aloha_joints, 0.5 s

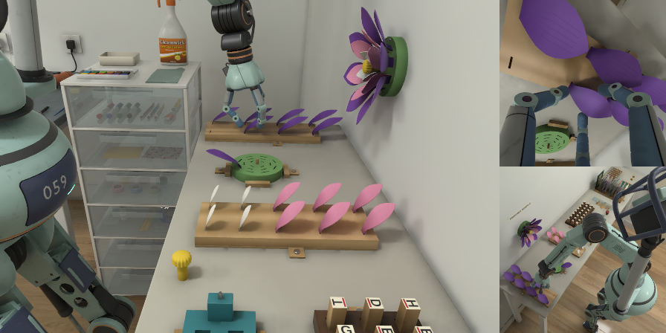R joints -45 39 105 -31 23 65, 380 360 54, 21 3 -98, 97 13 21, 51, tips 0 -32 146, 31 17 146, -29 17 146. Torso joints 290. Base. Camera 481 -534 365, -10 89 -44, 99 13 3
[-0.788, 0.685, 1.841, -0.549, 0.410, 1.138, 0.36, 0.000, -0.032, 0.146, 0.031, 0.017, 0.146, -0.029, 0.017, 0.146, 0.290, 0.000, 0.000, 0.000]

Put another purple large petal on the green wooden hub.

[-0.789, 0.665, 1.844, -0.530, 0.425, 1.117, 0.35, 0.000, -0.032, 0.146, 0.030, 0.017, 0.146, -0.029, 0.016, 0.147, 0.290, 0.000, 0.000, 0.000]
